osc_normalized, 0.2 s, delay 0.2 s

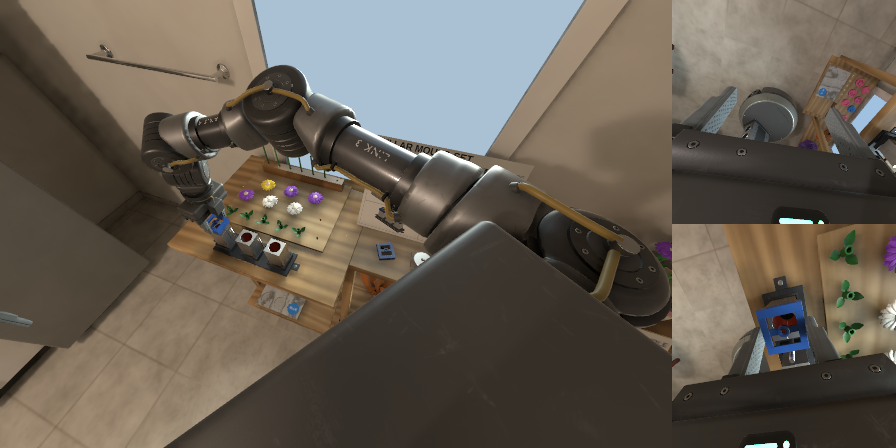R 629 36 128, 14 10 -99, 59 -81 0, 50. L 480 440 202, 0 0 -100, 68 -74 0, 110. Base. Head -34 54. Camera 111 -40 649, 49 -33 -81, -56 -83 0

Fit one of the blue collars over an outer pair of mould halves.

[0.001, 0.001, -0.004, 0.000, 0.000, 0.000, 0.26, 0.000, 0.000, 0.000, 0.000, 0.000, 0.000, -1.00, 0.000, 0.000, 0.000, 0.000, 0.000]
